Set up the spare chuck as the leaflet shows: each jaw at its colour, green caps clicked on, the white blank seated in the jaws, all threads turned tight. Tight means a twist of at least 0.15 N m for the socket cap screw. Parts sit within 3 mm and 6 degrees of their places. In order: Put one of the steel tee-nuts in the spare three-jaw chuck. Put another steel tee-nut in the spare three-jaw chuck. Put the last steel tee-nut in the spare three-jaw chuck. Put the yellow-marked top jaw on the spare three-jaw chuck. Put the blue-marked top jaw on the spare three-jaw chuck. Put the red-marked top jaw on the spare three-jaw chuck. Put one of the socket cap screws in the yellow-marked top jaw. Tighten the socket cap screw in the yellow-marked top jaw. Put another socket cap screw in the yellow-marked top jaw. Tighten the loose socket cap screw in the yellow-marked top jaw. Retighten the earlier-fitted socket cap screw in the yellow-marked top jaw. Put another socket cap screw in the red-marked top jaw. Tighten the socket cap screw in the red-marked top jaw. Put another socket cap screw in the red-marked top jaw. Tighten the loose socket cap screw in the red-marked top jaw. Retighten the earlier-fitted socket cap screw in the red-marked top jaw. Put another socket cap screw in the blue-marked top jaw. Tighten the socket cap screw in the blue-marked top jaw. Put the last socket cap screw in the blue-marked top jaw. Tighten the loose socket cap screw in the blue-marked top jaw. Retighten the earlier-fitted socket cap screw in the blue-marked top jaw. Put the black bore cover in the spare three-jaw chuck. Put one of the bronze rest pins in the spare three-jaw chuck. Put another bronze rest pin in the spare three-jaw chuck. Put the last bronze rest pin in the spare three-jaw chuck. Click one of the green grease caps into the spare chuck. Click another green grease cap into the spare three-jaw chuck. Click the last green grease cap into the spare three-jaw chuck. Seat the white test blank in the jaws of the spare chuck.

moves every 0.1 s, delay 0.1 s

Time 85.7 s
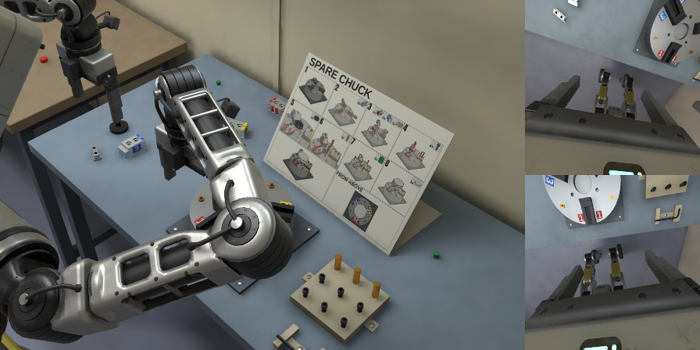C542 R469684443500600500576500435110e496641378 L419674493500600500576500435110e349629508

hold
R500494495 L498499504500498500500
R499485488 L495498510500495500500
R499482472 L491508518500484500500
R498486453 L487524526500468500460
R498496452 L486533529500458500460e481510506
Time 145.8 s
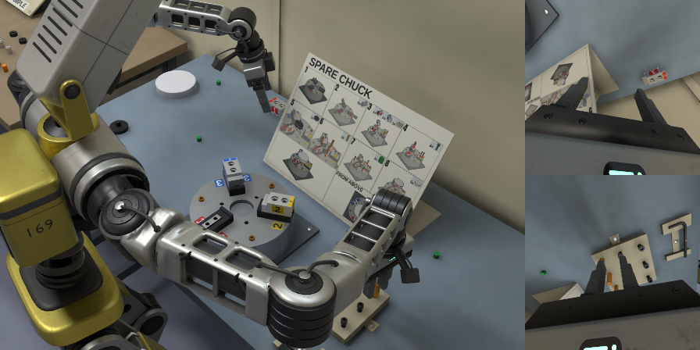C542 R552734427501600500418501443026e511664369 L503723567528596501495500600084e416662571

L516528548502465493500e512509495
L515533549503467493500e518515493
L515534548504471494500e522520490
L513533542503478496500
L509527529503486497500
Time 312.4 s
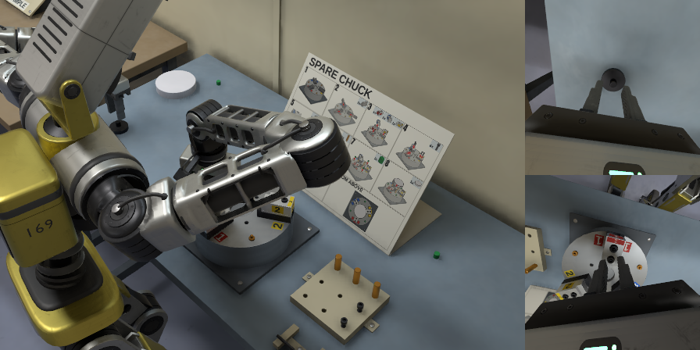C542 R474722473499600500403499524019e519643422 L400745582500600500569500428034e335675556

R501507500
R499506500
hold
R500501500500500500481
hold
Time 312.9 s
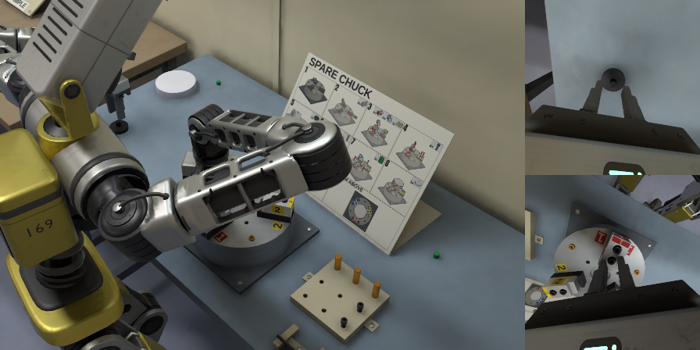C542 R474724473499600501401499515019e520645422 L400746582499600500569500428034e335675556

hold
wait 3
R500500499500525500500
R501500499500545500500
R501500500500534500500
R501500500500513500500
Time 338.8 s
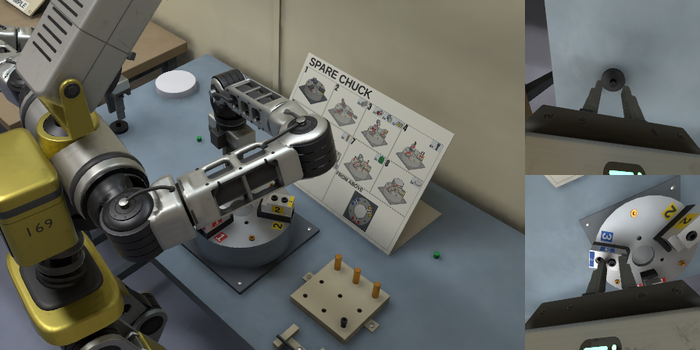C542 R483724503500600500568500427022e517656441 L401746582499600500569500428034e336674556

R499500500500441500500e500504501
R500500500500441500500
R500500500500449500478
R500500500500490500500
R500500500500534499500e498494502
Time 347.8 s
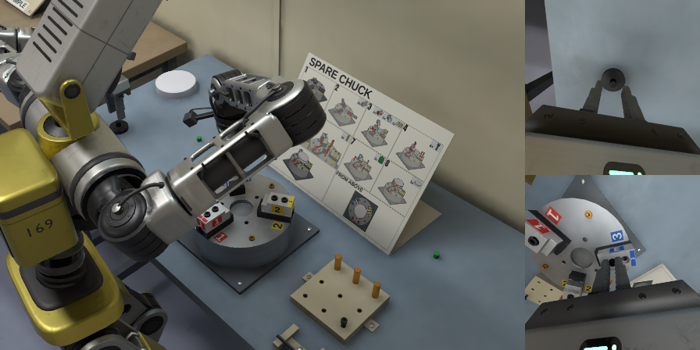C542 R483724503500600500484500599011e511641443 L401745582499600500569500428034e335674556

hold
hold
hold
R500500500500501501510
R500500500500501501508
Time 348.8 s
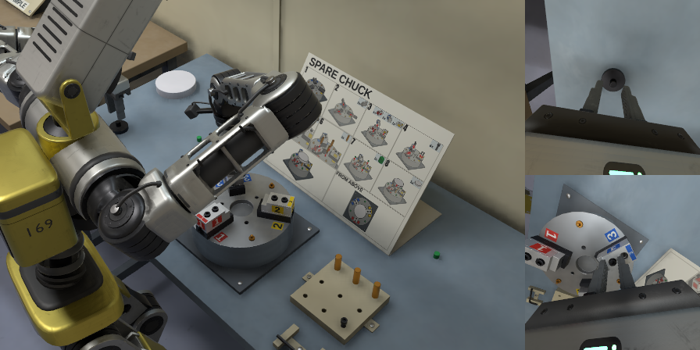C542 R483724503500600500504500600019e509638443 L400746582499600500569500428034e335674556

R507486489500499500500
R515487476500497500500
R525492461500493500500
R532497451500490500509
R534500448499487500500
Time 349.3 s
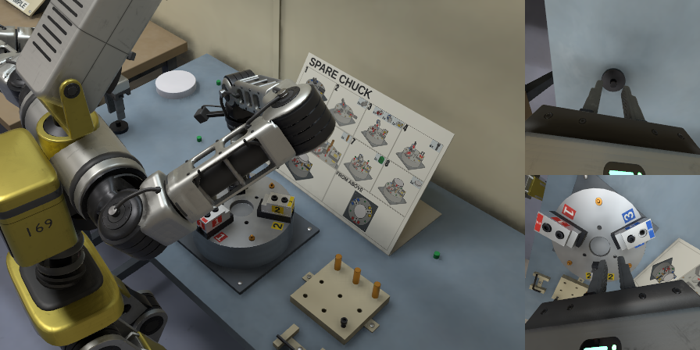C542 R491718490500600500497500600019e513635430 L400746582500600500569500428034e335674556

R533503448499485500500
R533508449499484500500
R533513450500483500500
R532517450500482500500e499531442
R531519451499482500500e496541443
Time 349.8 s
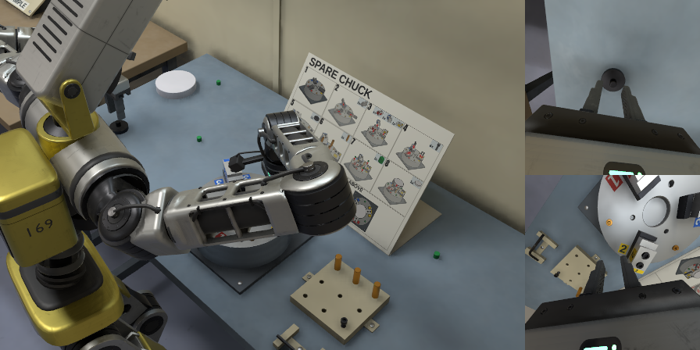C542 R510722462500600501468499595028e518642397 L401746582500600500569500428034e335674556

R532520451499482499500
R532520451499483499500e483533452
R532520451499484500500
R532520451500486500500
R532520451500488499500
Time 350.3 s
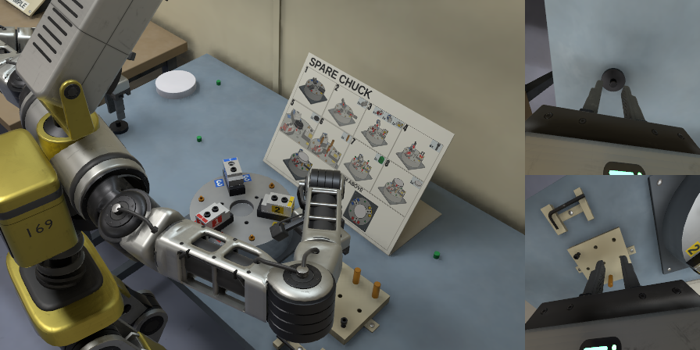C542 R527733435499600500440500580028e511661369 L400746582500600500569500428034e335675556

R527519458499491499500
R518519471499494500500
R510514485
R504506494500499499500
hold
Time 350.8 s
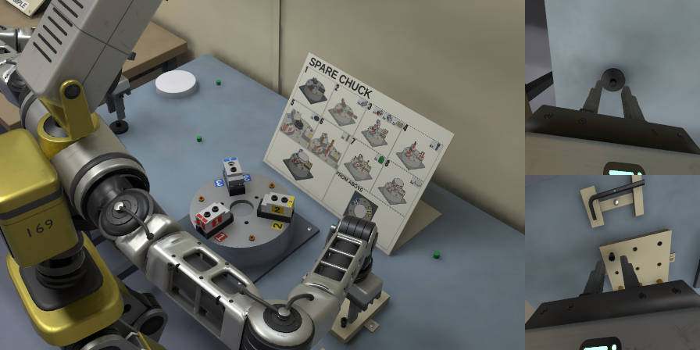C542 R537742419500600500431500572028e503668358 L401745582500600500569500428034e335675556

hold
hold
hold
hold
R501506501500500501500
R501512501
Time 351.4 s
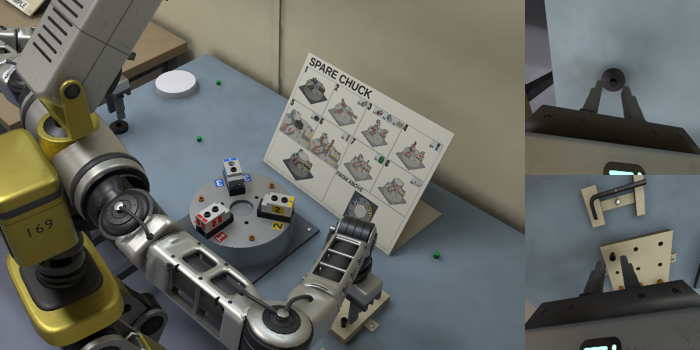C542 R537742419501600500430500572028e503668358 L400745582499600500569500428034e335675556

R501515501
R501513500
R500508500
hold
hold
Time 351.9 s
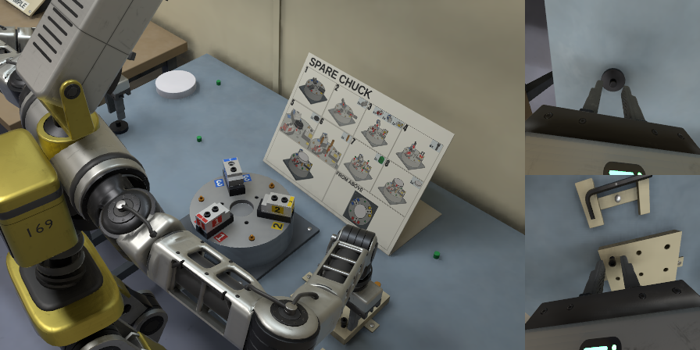C542 R538748419500600500431500572028e505668360 L401745582499600500569500428034e335675556

R500500500500500500471
hold
hold
hold
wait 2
R500486501500499500500
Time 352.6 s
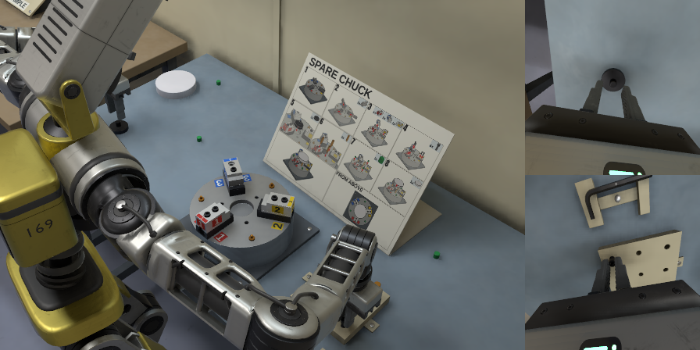C542 R538748419500600500430500572010e505668360 L400746582499600500569500428034e335675556

R497472505500496500500
R487468521500483500500
R477471537500469500500
R475475541499459500500
R476479538500455501500
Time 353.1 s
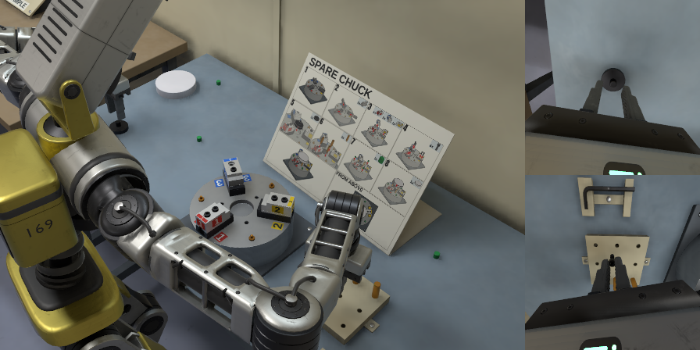C542 R531734430500600500411500545010e507666362 L400746582499600500569500428034e335675556

R478482535500455501500
R480484532500455501500
R482485529500454501500
R483486528501454501500
R483487527501455500500e510488525
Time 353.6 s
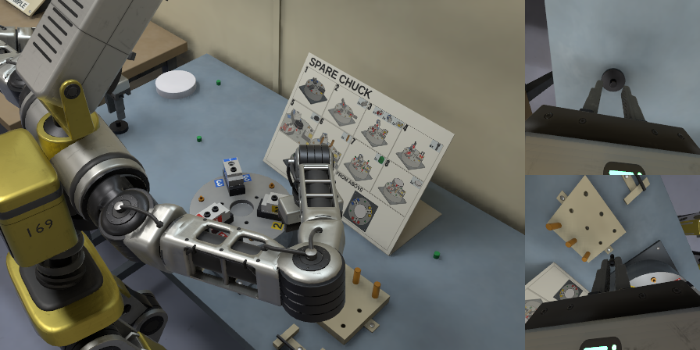C542 R520725448500600499408499461010e515660376 L400746582499600500569501428034e335675556

R483487526501455500500e509488526
R484486526500454500500e508488526
R485487526500454501500
R485487525500455501500
R484487525500455501500
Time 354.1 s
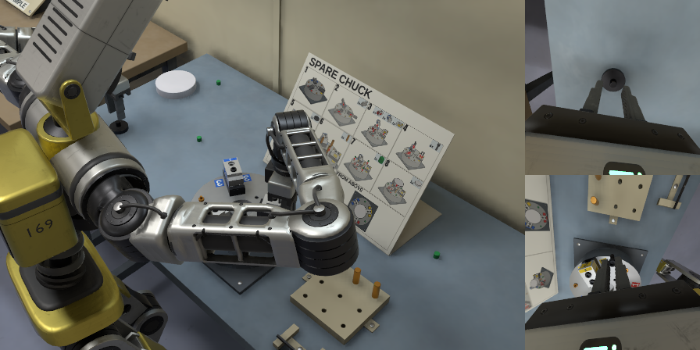C542 R511717462500600499470499405010e520654390 L400746582499600500569500428034e335675556

R484487526501454500500
R484488526501454500500e503493528
R483491527500455500500e502493531
R483493528500455500500e501496534
R482497530500454500500e500499535
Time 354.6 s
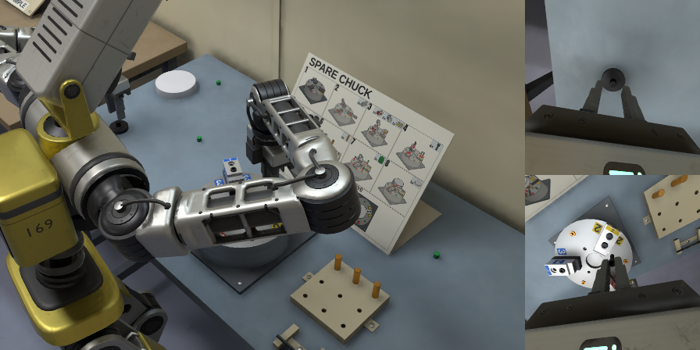C542 R502711476500600499553500415010e522651406 L400746582499600500569501428034e335674556

R480499532500454501500e499501537
R478500535500454501500e497503540
R477501537501454500500e494504542
R474503542501455500500e490505546
R472504544501458500500e485506550
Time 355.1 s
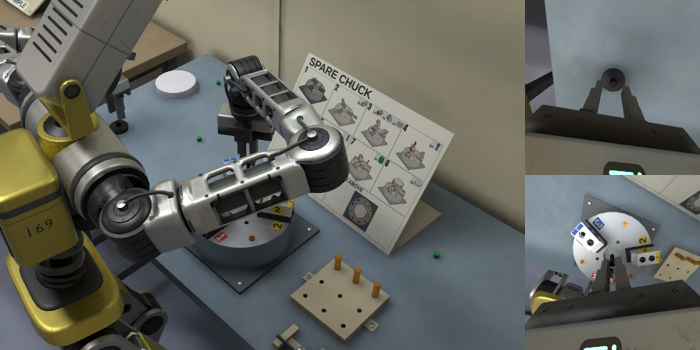C542 R490711495500600499599500486010e521651428 L401745582499600500569501428034e335675556

R478510534501470500500
R487516521501483500500
R495512509500493500500
hold
hold
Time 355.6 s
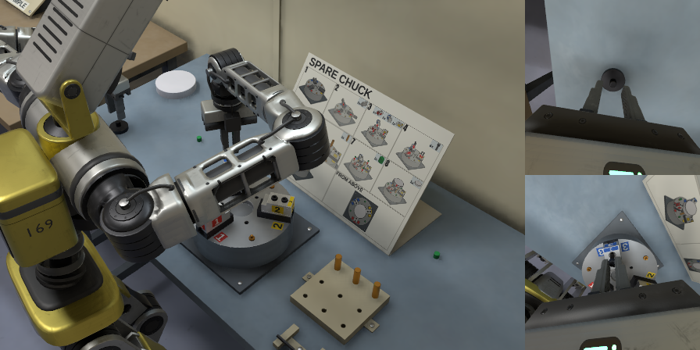C542 R481716508500600499597500525010e515656445 L401745582499600500569501428034e335675556

hold
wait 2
R501501499
R501503499
R500505499
R500505499
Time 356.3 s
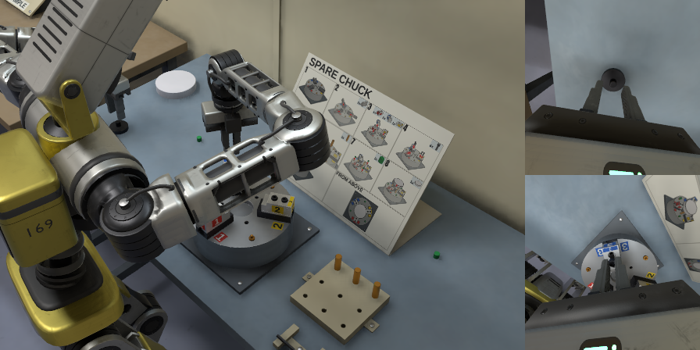C542 R482717508500600499597500525010e515656445 L401745582499600500569500428034e335675556

R500505500
R500506500
R500506500
R500505500
R500505500
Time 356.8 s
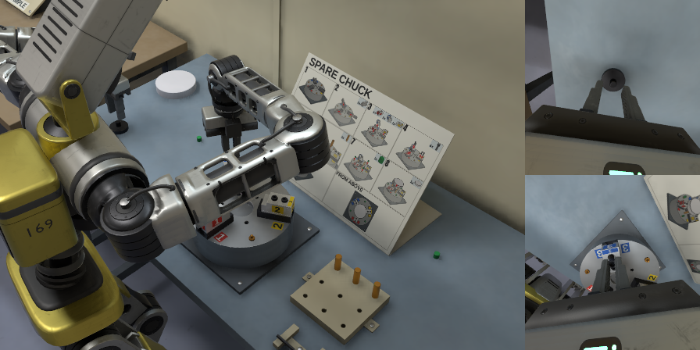C542 R482720508500600499597500525010e516658445 L400746582499600500569500428034e335675556

R500506500
R500506500
R500506500
R500505500
R500505500
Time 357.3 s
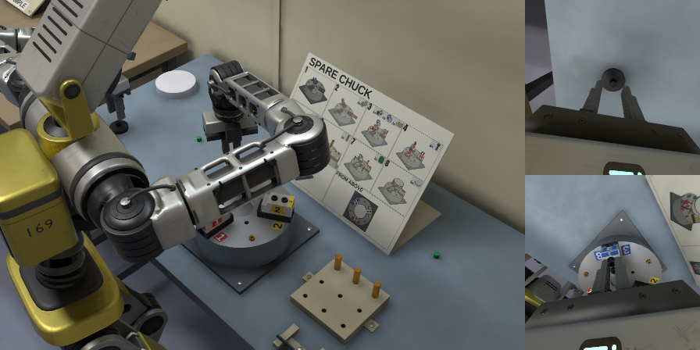C542 R482723508500600499597501525010e516659445 L400746582499600500569500428034e335675556

R501503500501500499500
hold
hold
R500500501500525500500
R500499501501550500500
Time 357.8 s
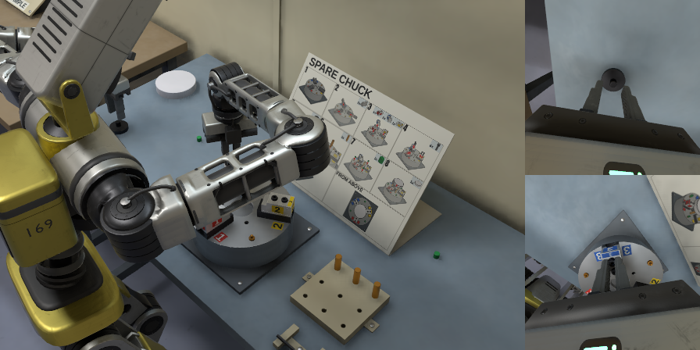C542 R482724508499600500598501521010e516660445 L400746582500600500569500428034e335675556

R500499501501558500500e498492501
R500499501500558500500
R500499501500559500500
R501499501500560500500
R501499501500559500500
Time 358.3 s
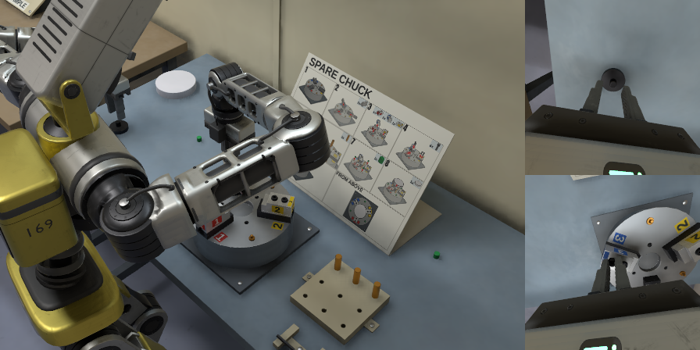C542 R481724508499600500563500423010e515657445 L401745582499600500569500428034e335675556

R501499501500559500500e498491500
R501499500500559500500
R501499500500559500500
R501499500500560500500
R501499500500560500500e496488501
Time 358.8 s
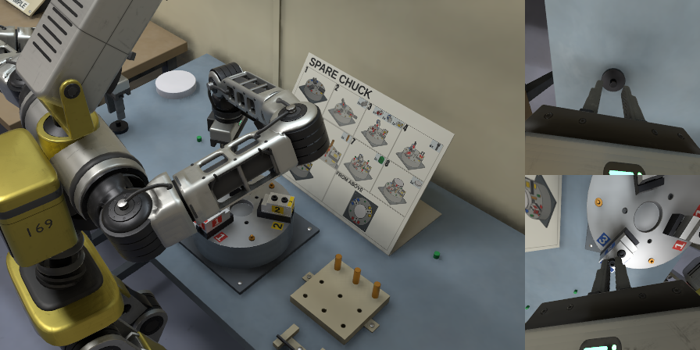C542 R481724508499600500459500409010e514653445 L400746582500600500569500428034e335675556

R501499500500560500500
R501499500500559500500
R500499500500559500500
R500499500500559500500
R500499500500559500500e494487502
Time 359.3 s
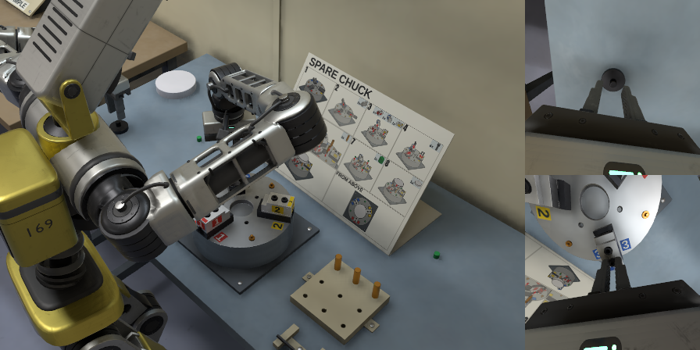C542 R481724508500600501400500497010e513648446 L401745582499600500569500428034e335675556

R500498500500559500500
R500498500500559500500
R500498500500559500500
R499498499500560501500
R498499499500560501500e491485502
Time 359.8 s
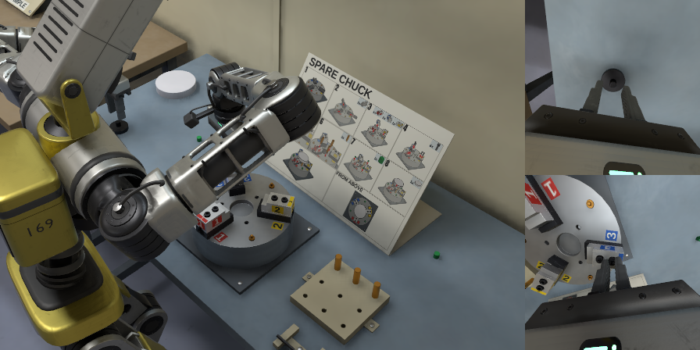C542 R482724508501600501453500588011e509642447 L401746582499600500569500428034e336674556

R498499499500559501500
R498499500500555501500
R498499500500535501500
hold
hold
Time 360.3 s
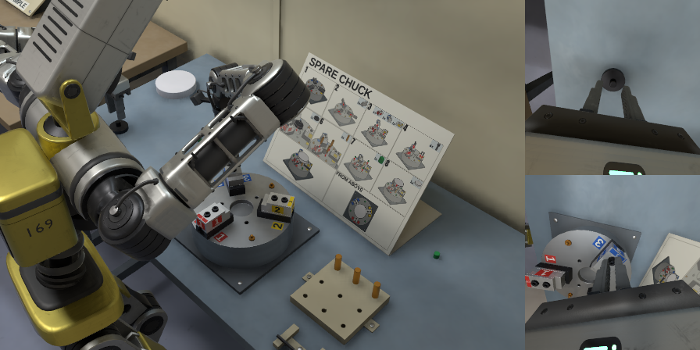C542 R482724508501600500537500593010e505635448 L401745582499600500569500428034e336674556

hold
R500500500500500500500
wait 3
R499499501500475501512
R498499501500450501500
R498499501500441500500
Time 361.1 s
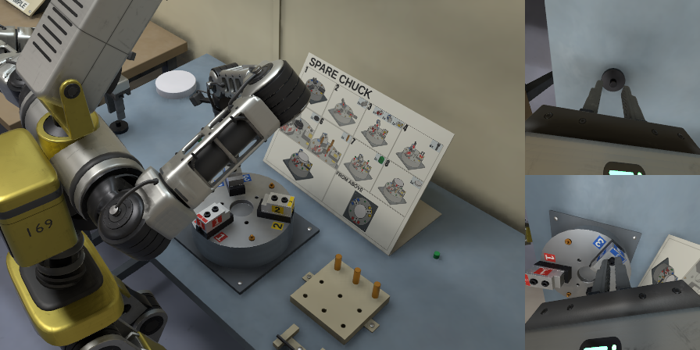C542 R482724508500600500524500597019e506636448 L400746582500600500569500428034e335674556

R499500500500441500500
R500500500500441500500
R501500500501441500500
R500500500501441500500
R499500499500441500500e504508499
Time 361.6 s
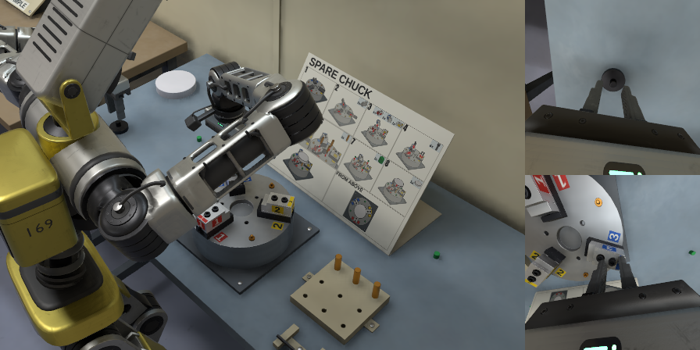C542 R482723508500600501423499564022e511644446 L400746582500600500569500428034e335674556

R500500500500441499500
R500500500500441500500
R500500500500441500500
R500500500500441500500
R500500500500441500500
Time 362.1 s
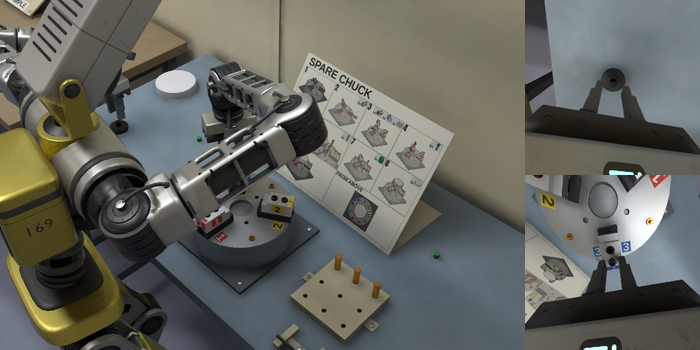C542 R481723508500600500408500460022e513650446 L401746582499600500569500428034e335674556

R500500500500441500500e501506501
R500500500500441499500
R500500500500441500500
R500500500500441500500
R501500500500441500500
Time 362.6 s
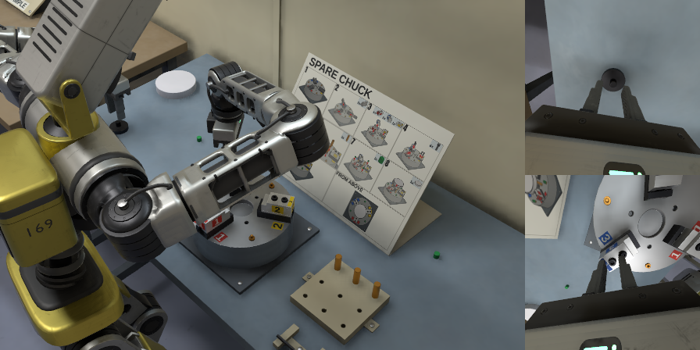C542 R481723508500600500496500400022e515654445 L400746582499600500569500428034e335674556

R500500500500441500500
R500500500500441500500e501505500
R499500500500441500500
R500500500500441500500
R500500500500441500500
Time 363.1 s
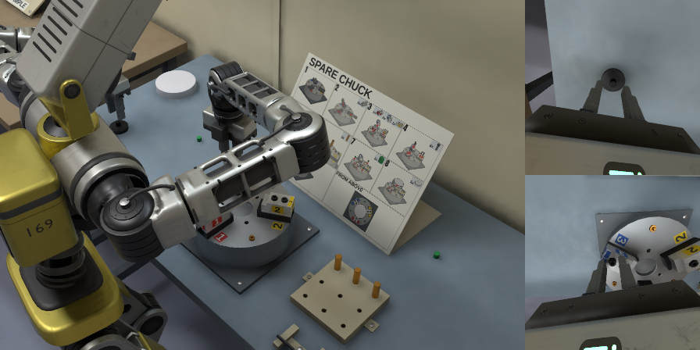C542 R481723508500600500588501452022e516658445 L401745582499600500569500428034e335674556

R500500500500449500478e500503501
R500500500500490499500
R500500500500535500500
R500500500500555500500
R500500500500559500500e498492501
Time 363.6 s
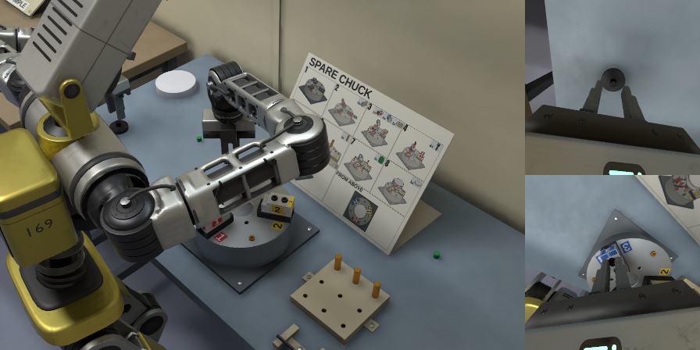C542 R481723508500600500599500489010e516659445 L400745582500600500569500428034e335674556

R500500500500559500500
R500500500500559500500
R500500500500559500500
R500500500500559500500e498492500
R500500500500559500500
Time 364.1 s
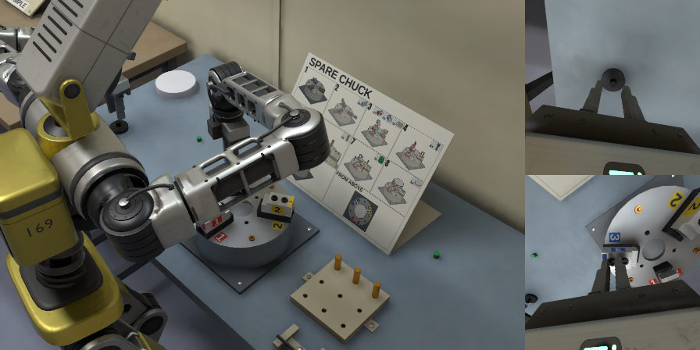C542 R482723508500600500534500406010e515656445 L401746582499600500569500428034e335674556

R500500500500559500500
R500500500501559500500
R500500500501559500500e497489500
R500500500500559500500
R500500500500559500500
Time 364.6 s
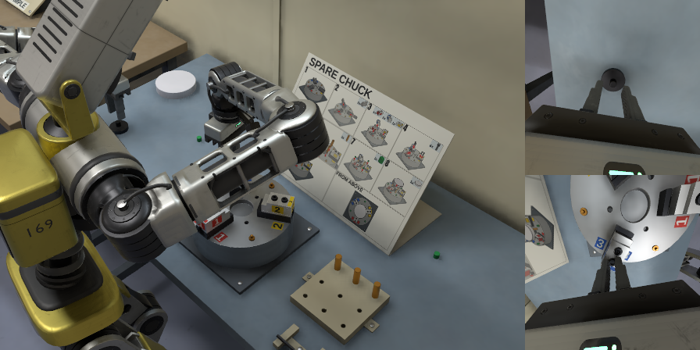C542 R481723508500600501431500428010e514651445 L401745582500600500569500428034e335675556

R500500500500560500500
R500500500500559500500
R500500500500559501500
R500500500500559501500e494487502
R500500500500559500500
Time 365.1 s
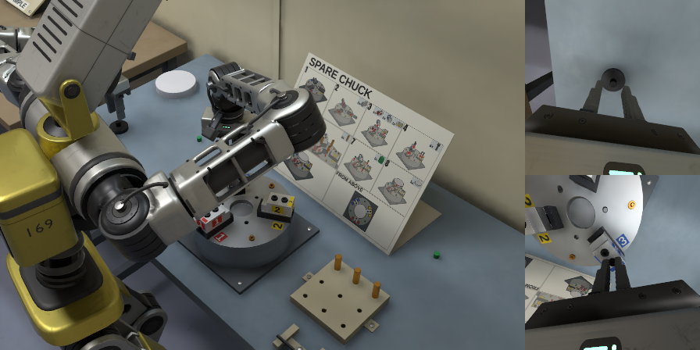C542 R481723508500600500405500530010e512647446 L400746582499600500569500428034e335674556

R500500500500559500500
R500500500500559500500
R500500500500559500500
R500500500500559500500
R500500500500555500500
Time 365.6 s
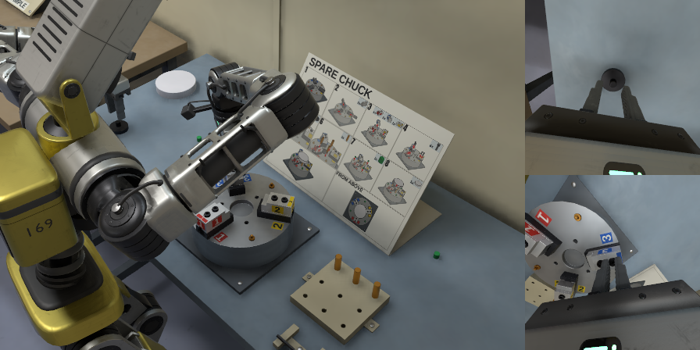C542 R481723508500600501485499599010e508640447 L400746582499600500569500428034e336674556

R500500500500535500500
hold
hold
hold
R501499500500478500510
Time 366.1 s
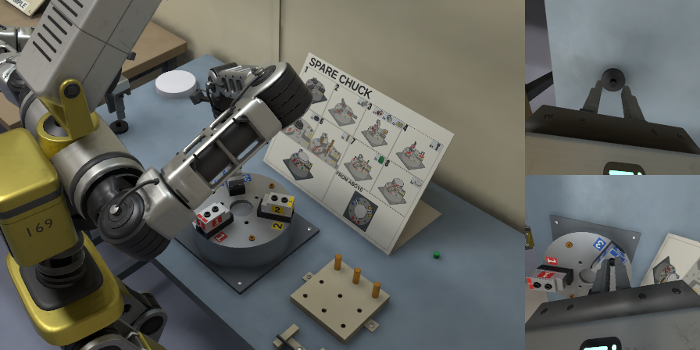C542 R481723508500600501537499593010e506636448 L401746582499600500569500428034e336674556

R502499500500456500509
R503499501500449500500e507510497
R504499502500449500500
R505499503500448499500
R504499505501448499500
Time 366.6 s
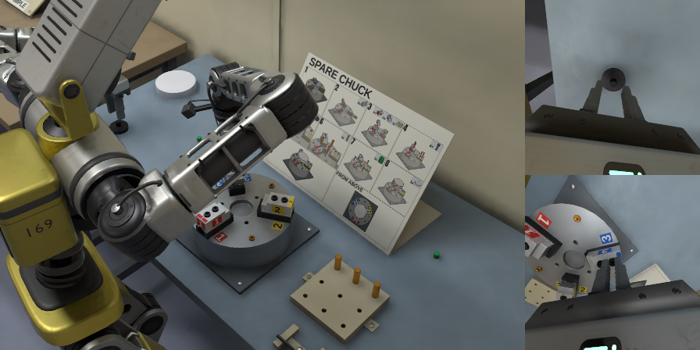C542 R481723508499600500468500595010e509641447 L400745582500600500569500428034e335675556

R499501503500448500500
R498500502500448500500
R498500501500448500500
R497500501500448500500
R497500500501448500500e502505500
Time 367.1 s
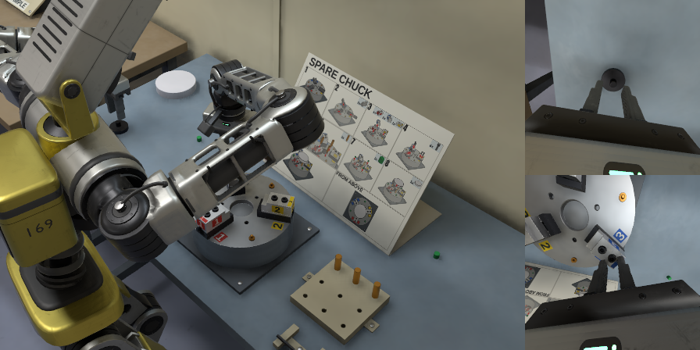C542 R482723510500600500403500526019e512648447 L400745582500600500569500428034e335674556

R497501499501448500500
R497502499500448500500
R497504499500448499500
R498503498500448500500
R499501498500451500500
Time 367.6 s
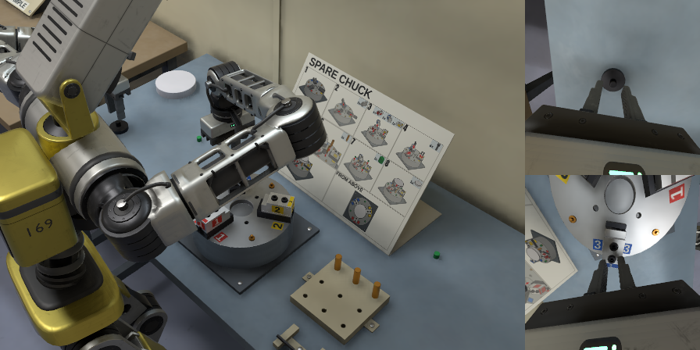C542 R480724509500600500425500434019e513652447 L401746582499600500569500428034e336674556

R499500498500470500500
R499500500500493500481
R500500501500520500500
R502500502500542500500e496492503
R502501502500551500500
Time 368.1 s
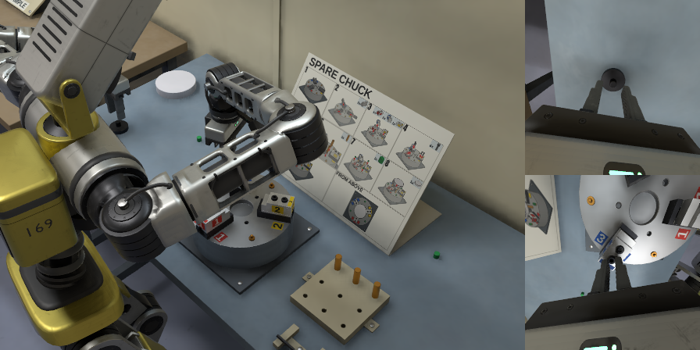C542 R480724509500600500451500413011e514654447 L400745582499600500569500428034e336674556

R503501502500553500500
R503500501500553500500
R503500501500553500500
R503500500500553500500e497491500
R503500500500553500500
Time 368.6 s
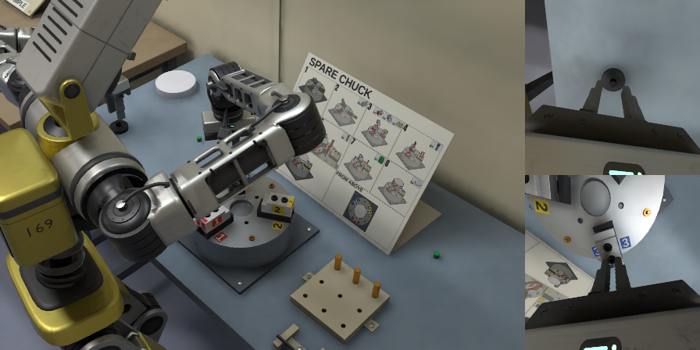C542 R481724510500600500400500493010e512650447 L400746582499600500569500428034e335674556

R503500499500553500500
R502500499500549500500
R501500499500530500500
R500500500500511500500
R500500500
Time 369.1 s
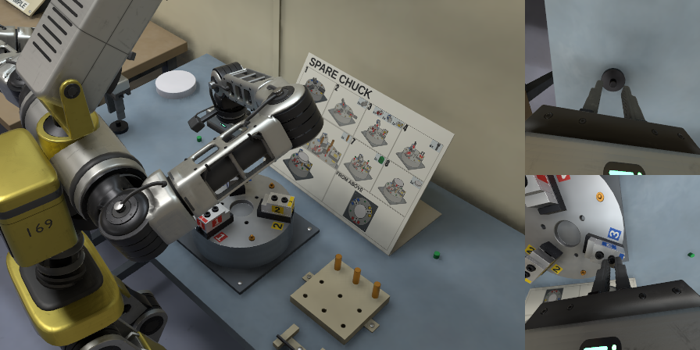C542 R483724509500600500429500570010e511646447 L401745582499600500569500428034e335674556

hold
R500500500500495500510e499498500
R499500501500475500509e500502501
R498500502500454500500
R497500501500444500500
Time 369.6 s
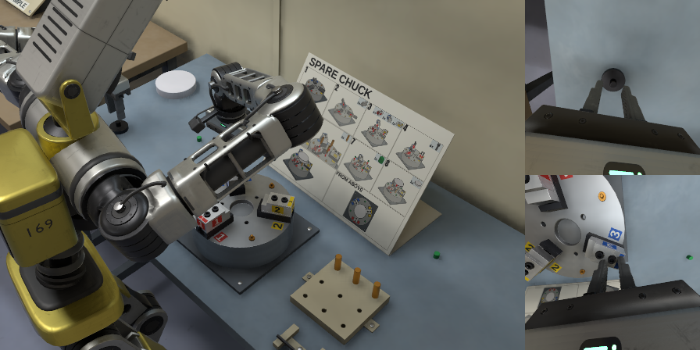C542 R482724509500600500420500560019e511646447 L400746582499600500569500428034e335675556

R497500500500442500500
R497500500500441500500
R497501499500441500500
R497500498500442500500e502505499
R498500498500442500500
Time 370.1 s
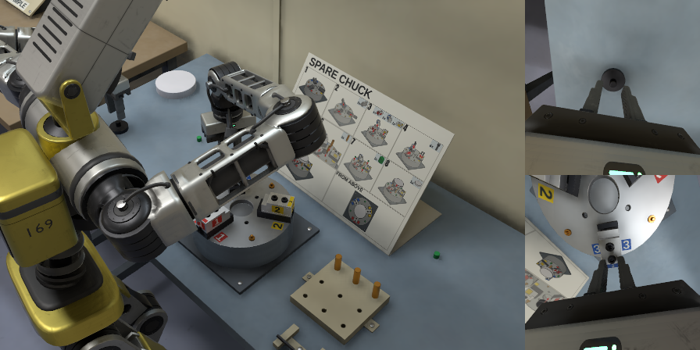C542 R481724509500600500410500457019e513652447 L400745582500600500569500428034e335675556

R498500498500442500500
R498500498500450500481
R500500500500490500500
R501500502500534500500
R502500503500555500500e497492502
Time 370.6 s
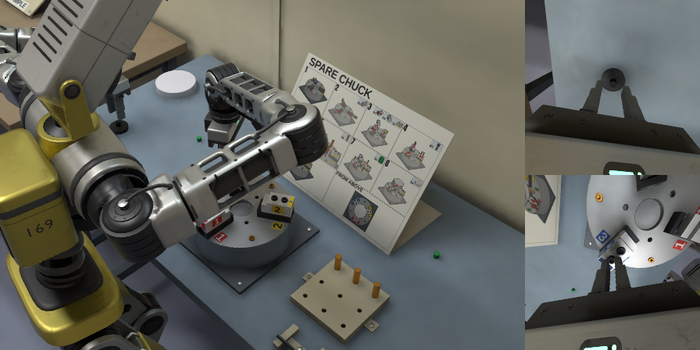C542 R480724509500600500467500406010e514654447 L401745582499600500569500428034e335675556

R503500502500558500500
R503500502500558500500
R503500501500559500500e496490501
R503500500500559500500
R503500500500558500500
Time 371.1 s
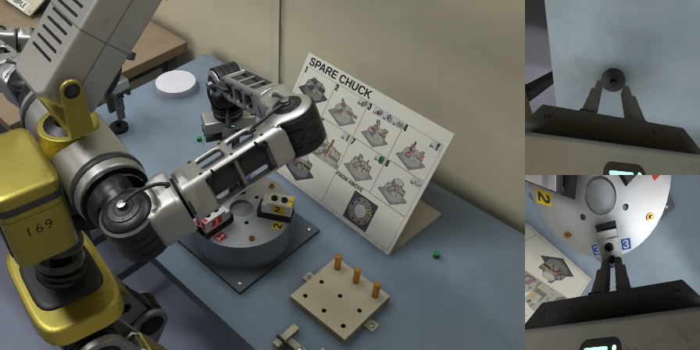C542 R481724510500600500401500484010e512650447 L400746582499600500569501428034e335675556

R503500499500558500500
R503500498500554500500
R501500499500534500500
R500500500500512500500
R500500500
